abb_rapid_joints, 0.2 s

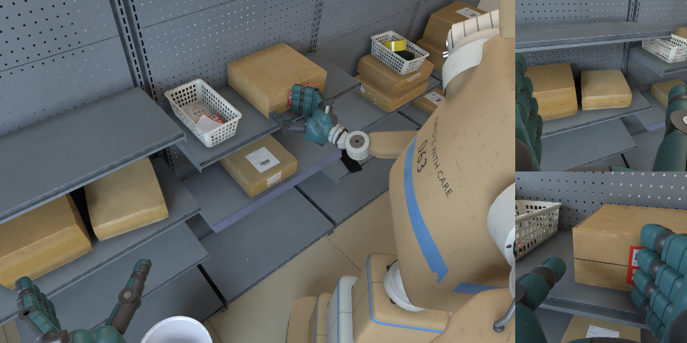R joints -35 17 109 82 32 28, 361 -513 423, 83 -55 0, -55 -83 3, 84, tips 0 -57 180, 43 54 183, 14 54 183, -14 54 183, -43 54 183. L joints 31 29 59 109 -70 7, 675 199 536, 43 -90 -12, -90 -43 3, 156, tips 0 97 180, 43 -93 183, 14 -93 183, -14 -93 183, -43 -93 183. Torso joints 728. Camera 345 425 1174, 8 -65 -76, -99 -14 2
T_ROB_R: MoveAbsJ [-34.6,17.1,108.5,82.3,32.1,27.6], vmax, fine, tool0;
T_ROB_R: g_MoveTo 84.4;
T_ROB_R: Set_thumb [0.0,-56.6,180.4];
T_ROB_R: Set_index [42.7,53.6,183.3];
T_ROB_R: Set_middle [14.2,53.6,183.3];
T_ROB_R: Set_ring [-14.2,53.6,183.3];
T_ROB_R: Set_little [-42.7,53.6,183.3];
T_ROB_L: MoveAbsJ [30.7,28.6,59.4,108.9,-70.3,6.6], vmax, fine, tool0;
T_ROB_L: g_MoveTo 156.4;
T_ROB_L: Set_thumb [0.0,96.6,180.2];
T_ROB_L: Set_index [42.7,-93.4,183.4];
T_ROB_L: Set_middle [14.2,-93.4,183.4];
T_ROB_L: Set_ring [-14.2,-93.4,183.4];
T_ROB_L: Set_little [-42.7,-93.4,183.4];
Set_torso [727.7];

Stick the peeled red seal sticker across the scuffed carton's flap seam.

T_ROB_R: MoveAbsJ [-35.0,18.9,108.0,81.7,32.3,30.0], vmax, fine, tool0;
T_ROB_R: g_MoveTo 85.0;
T_ROB_R: Set_thumb [0.0,-57.2,180.4];
T_ROB_R: Set_index [42.7,53.9,183.4];
T_ROB_R: Set_middle [14.2,54.0,183.4];
T_ROB_R: Set_ring [-14.2,54.4,183.4];
T_ROB_R: Set_little [-42.7,54.4,183.4];
T_ROB_L: MoveAbsJ [30.7,28.5,59.4,108.9,-70.3,6.6], vmax, fine, tool0;
